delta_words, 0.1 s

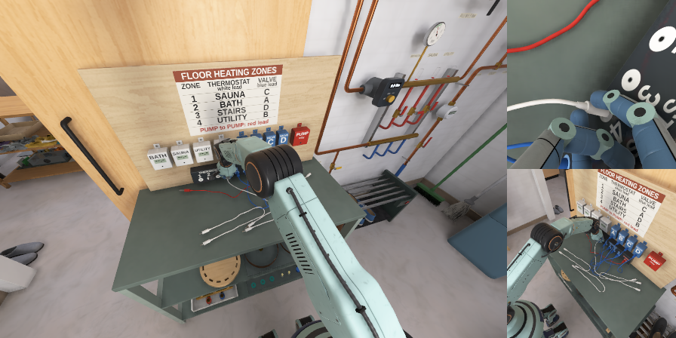R -139 624 646, -10 93 35, -27 -36 89, 20, tips 0 28 100, 14 -1 148, -7 -10 136. Base. Camera 685, 0 66 75, 100 0 0

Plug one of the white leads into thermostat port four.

R left 1 down 2 away 8 tipaway 1 close 15t500499498i489505497m507517503 B500500500
